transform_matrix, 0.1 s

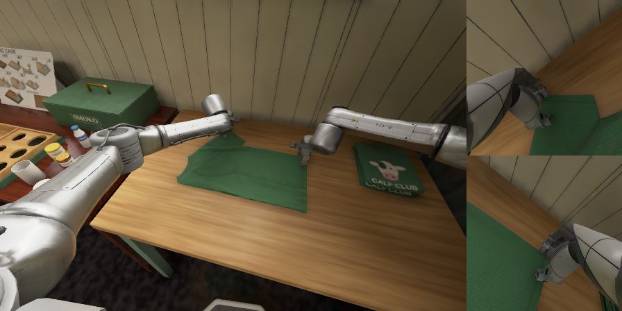R 704 -209 18, 4 0 -100, 99 -12 4, 39, tips 14 23 134, 25 78 135, 7 79 135, -12 79 131. L 836 119 17, 3 0 -100, -99 13 -3, 40, tips 14 -23 134, 25 -79 135, 6 -79 135, -11 -79 132. Base. Head 7 46. Camera 136 9 592, 69 8 -72, 12 -99 0
right matrix: 0.124 0.992 0.037 0.704 0.992 -0.124 -0.003 -0.209 0.001 0.037 -0.999 0.018; gripper: 0.039; thumb: 0.014 0.023 0.134; index: 0.025 0.078 0.135; middle: 0.007 0.079 0.135; ring: -0.012 0.079 0.131
left matrix: -0.129 -0.991 0.031 0.836 -0.992 0.129 0.000 0.119 -0.004 -0.031 -1.000 0.017; gripper: 0.040; thumb: 0.014 -0.023 0.134; index: 0.025 -0.079 0.135; middle: 0.006 -0.079 0.135; ring: -0.011 -0.079 0.132
base: 0.000 0.000 0.000
head: 0.120 0.799

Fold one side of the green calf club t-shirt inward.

right matrix: 0.124 0.992 0.037 0.705 0.992 -0.124 -0.004 -0.209 0.001 0.037 -0.999 0.016; gripper: 0.035; thumb: 0.015 0.026 0.134; index: 0.025 0.075 0.135; middle: 0.007 0.076 0.135; ring: -0.012 0.076 0.131
left matrix: -0.127 -0.991 0.034 0.836 -0.992 0.127 -0.003 0.120 -0.001 -0.034 -0.999 0.014; gripper: 0.036; thumb: 0.015 -0.026 0.134; index: 0.025 -0.076 0.135; middle: 0.006 -0.076 0.135; ring: -0.011 -0.076 0.132
